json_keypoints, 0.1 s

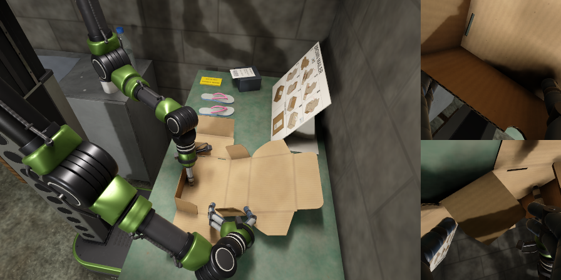R 572 -135 73, -24 83 -51, -97 -21 12, 89, tips 0 -54 145, 12 53 147, -12 53 147. L 396 36 44, -12 33 -93, 36 -86 -36, 126, tips 0 74 146, 12 -73 147, -12 -74 146. Base. Camera 577 -500 804, -12 65 -75, 99 17 0
{"right": {"points": [601.3, -234.4, 134.2, 625.5, -123.9, 66.4, 519.3, -146.7, 79.5], "thumb": [0.0, -53.9, 145.5], "index": [11.5, 52.6, 146.7], "middle": [-11.5, 52.6, 146.7]}, "left": {"points": [410.7, -4.4, 156.3, 422.0, -27.5, 18.2, 369.3, 98.5, 70.1], "thumb": [0.0, 74.1, 145.9], "index": [11.5, -72.6, 147.2], "middle": [-11.5, -74.3, 146.3]}, "base": [0.0, 0.0, 0.000]}

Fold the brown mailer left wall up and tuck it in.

{"right": {"points": [579.1, -236.8, 131.3, 602.5, -123.1, 68.7, 496.3, -146.6, 82.3], "thumb": [0.0, -54.3, 145.8], "index": [11.5, 53.2, 146.6], "middle": [-11.5, 53.2, 146.7]}, "left": {"points": [411.3, -4.7, 149.0, 417.8, -20.1, 12.3, 371.1, 96.1, 64.0], "thumb": [0.0, 69.0, 148.0], "index": [11.5, -65.2, 149.2], "middle": [-11.5, -73.7, 146.5]}, "base": [0.1, 0.1, 0.000]}
